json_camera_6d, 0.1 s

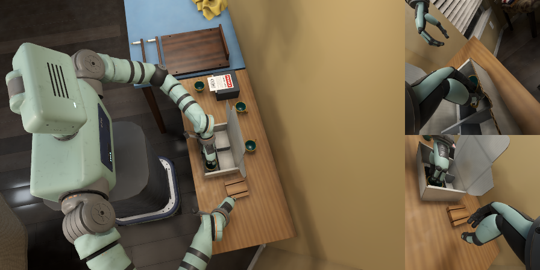R 85 270 960, 0 35 94, 69 -67 25, 21, tips 13 22 104, 18 56 105, 3 56 105. L 28 106 1112, 0 35 94, -36 -87 33, 1, tips 12 -32 104, 17 -46 105, 3 -46 105. Base. Camera 1127, 0 -35 -94
{"right": {"position": [0.085, 0.270, 0.960], "rotation": [-0.720, -0.652, 0.239, 0.694, -0.674, 0.252], "gripper": 0.021, "thumb": [0.013, 0.022, 0.104], "index": [0.018, 0.056, 0.105], "middle": [0.003, 0.056, 0.105]}, "left": {"position": [0.028, 0.106, 1.112], "rotation": [-0.933, 0.337, -0.127, -0.360, -0.874, 0.325], "gripper": 0.001, "thumb": [0.012, -0.032, 0.104], "index": [0.017, -0.046, 0.105], "middle": [0.003, -0.046, 0.105]}, "base": [0.000, 0.000, 0.000]}

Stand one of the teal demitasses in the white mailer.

{"right": {"position": [0.085, 0.270, 0.960], "rotation": [-0.720, -0.652, 0.240, 0.694, -0.674, 0.252], "gripper": 0.021, "thumb": [0.013, 0.022, 0.104], "index": [0.018, 0.056, 0.105], "middle": [0.003, 0.057, 0.105]}, "left": {"position": [0.028, 0.107, 1.112], "rotation": [-0.933, 0.337, -0.127, -0.360, -0.874, 0.325], "gripper": 0.004, "thumb": [0.012, -0.030, 0.104], "index": [0.017, -0.048, 0.105], "middle": [0.003, -0.048, 0.105]}, "base": [0.000, 0.000, 0.000]}
